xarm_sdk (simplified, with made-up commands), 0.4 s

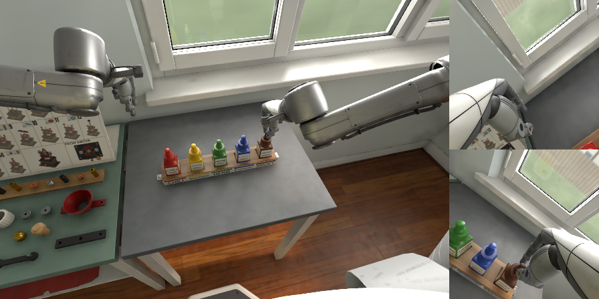R 572 -262 141, 0 0 -100, 100 0 0, 2, tips 16 37 134, 17 62 135, 7 49 67, -11 47 60. L 658 122 251, -1 -1 -100, -100 5 1, 13, tips 15 -30 134, 16 -71 135, 7 -47 80, -11 -43 71. Base. Head -13 51. Camera 129 -18 657, 61 -14 -78, -23 -97 0
right.set_servo_cartesian([571.9, -262.2, 141.0, 179.9, 0.0, 89.9])
right.set_gripper_position(19)
right.move_thumb(16.4, 37.2, 134.1)
right.move_index(17.1, 62.4, 135.4)
right.move_middle(7.1, 48.8, 67.5)
right.move_ring(-10.9, 47.0, 60.0)
left.set_servo_cartesian([657.5, 122.2, 251.4, 179.6, -0.3, -92.8])
left.set_gripper_position(107)
left.move_thumb(15.1, -29.7, 134.5)
left.move_index(16.4, -71.2, 135.3)
left.move_middle(6.9, -46.8, 79.9)
left.move_ring(-10.7, -43.3, 71.5)
base.move(0.0, 0.0, 0.0)
head.move(-13.1, 51.0)

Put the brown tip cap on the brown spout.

right.set_servo_cartesian([571.9, -262.4, 138.1, 180.0, 0.0, 89.9])
right.set_gripper_position(39)
right.move_thumb(16.2, 35.1, 134.3)
right.move_index(16.9, 64.8, 135.3)
right.move_middle(7.0, 48.3, 67.8)
right.move_ring(-10.9, 46.3, 60.4)
left.set_servo_cartesian([657.6, 122.1, 251.4, 179.6, -0.3, -92.8])
left.set_gripper_position(106)
left.move_thumb(14.8, -29.8, 134.5)
left.move_index(16.2, -71.0, 135.5)
left.move_middle(6.8, -46.8, 79.8)
left.move_ring(-10.7, -43.6, 71.3)
base.move(0.0, 0.1, 0.0)
